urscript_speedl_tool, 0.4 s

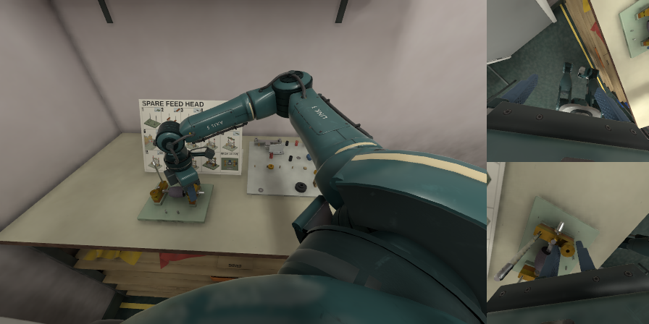R -171 412 335, 1 100 0, 62 -1 -78, 31. L -316 166 1, 0 100 0, 74 0 67, 110. Base. Head -42 40. Camera 1331, 0 64 77, 100 0 0

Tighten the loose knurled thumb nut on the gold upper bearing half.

speedl(in_tool([-0.002, 0.003, -0.001, 0.01, -0.02, -2.04]), a=5) # right
rq_move(183) # right
speedl(in_tool([0.000, 0.000, 0.000, 0.00, 0.00, 0.00]), a=5) # left
rq_move(0) # left
set_base([0.000, 0.000, 0.000])
set_head([0.00, 0.00])
